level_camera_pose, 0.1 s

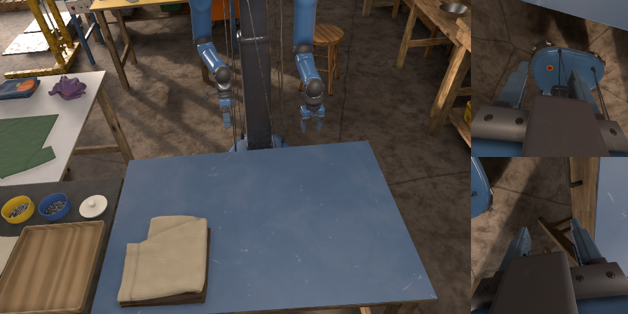R -123 1036 1242, 1 92 -40, 3 -40 -92, 60. L 254 1063 1198, 1 100 -1, -100 1 -8, 60. Base. Camera 1911, -6 71 70, 100 8 0
R469759560501592460503460408060 L564766550501600499400501492060 B500500500

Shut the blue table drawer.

done
